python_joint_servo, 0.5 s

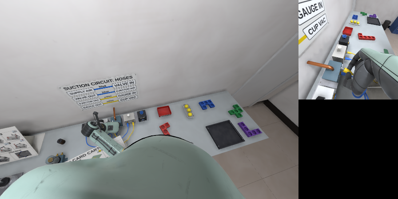R joints -76 8 96 -30 -106 142, 311 419 160, 24 42 -88, 43 -85 -29, 0, tips 22 41 127, 25 67 130, 8 54 76, -14 52 67. Torso joints 843. Base. Head 20 55. Camera 98 25 993, 54 20 -82, 35 -94 0
arm.servo_j([-1.326, 0.143, 1.680, -0.527, -1.855, 2.478])
arm.gripper.move(0.000)
arm.move_thumb(0.022, 0.041, 0.127)
arm.move_index(0.025, 0.067, 0.130)
arm.move_middle(0.008, 0.054, 0.076)
arm.move_ring(-0.014, 0.052, 0.067)
torso.move(0.843)
base.move(0.000, 0.000, 0.000)
head.move(0.353, 0.953)

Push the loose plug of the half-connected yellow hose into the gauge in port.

arm.servo_j([-1.428, 0.345, 1.259, -0.349, -1.795, 2.523])
arm.move_thumb(0.026, 0.062, 0.116)
arm.move_index(0.029, 0.048, 0.117)
arm.move_middle(0.008, 0.053, 0.077)
arm.move_ring(-0.013, 0.052, 0.067)
